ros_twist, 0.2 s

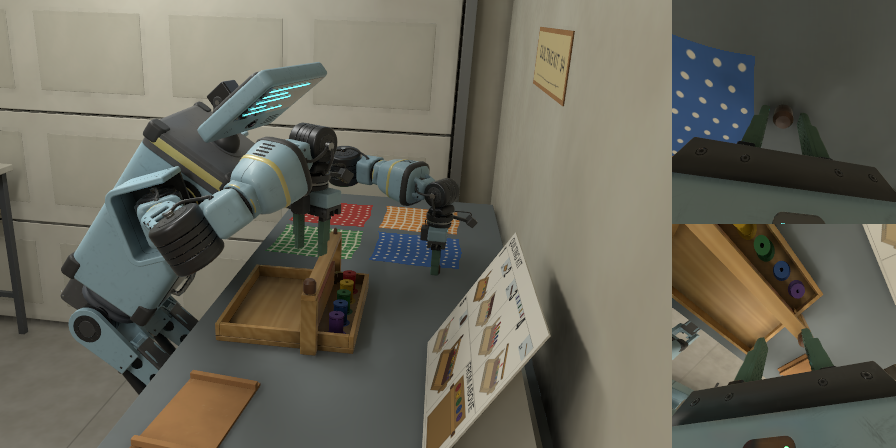R 415 -321 216, 0 0 -100, 87 -50 0, 49. L 686 105 17, 0 1 -100, -9 -100 -1, 40. Base. Camera 601 -1490 662, -11 94 -32, 99 13 3

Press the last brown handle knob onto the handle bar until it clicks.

right_twist: {linear: {x: 0.000, y: 0.000, z: 0.000}, angular: {x: 0.00, y: 0.00, z: 0.00}}
right_gripper: {position: 0.049}
left_twist: {linear: {x: 0.000, y: 0.000, z: 0.000}, angular: {x: 0.00, y: 0.00, z: 0.00}}
left_gripper: {position: 0.040}
cmd_vel: {linear: {x: 0.000, y: 0.000}, angular: {z: 0.00}}
